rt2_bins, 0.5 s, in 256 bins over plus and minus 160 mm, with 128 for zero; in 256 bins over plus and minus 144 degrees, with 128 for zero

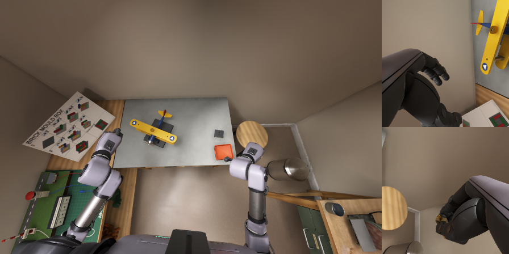R 365 -318 291, 2 -52 -86, 90 -36 23, 1, tips 15 37 124, 21 52 125, 5 53 125, -11 45 120, -28 49 110. L 356 417 372, 36 67 -64, -88 47 0, 60, tips 15 -9 124, 24 -85 125, 5 -85 125, -11 -40 66, -27 -38 59. Base. Camera 216 5 984, 36 3 -93, 8 -100 0

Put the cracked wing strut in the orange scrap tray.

0 128 128 128 128 128 128 255 128 128 128 128 128 128 128 128 128 128 128 128 128 128 128 128 128 128 128 128 128 94 128 128 128 128 128 128 128 128 128 128 128 128 128 128 128 122 169 134
